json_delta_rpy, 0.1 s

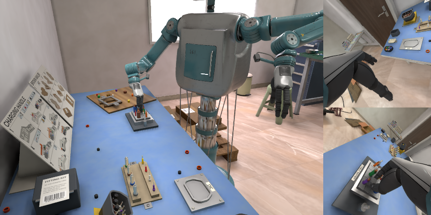R 416 -171 68, 1 0 -100, 54 84 1, 6, tips 15 31 124, 16 60 125, 6 44 63. L 373 499 248, 0 0 -100, -86 -50 0, 96, tips 15 12 123, 21 -106 124, 4 -106 125. Base. Camera 1148 714 554, -66 -64 -39, -69 72 -2

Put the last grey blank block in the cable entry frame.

{"right": {"grip": 0.00, "thumb": {"thumb_x": -0.3, "thumb_y": -1.0, "thumb_z": 1.0}, "index": {"index_x": -0.5, "index_y": 1.7, "index_z": -0.1}}}
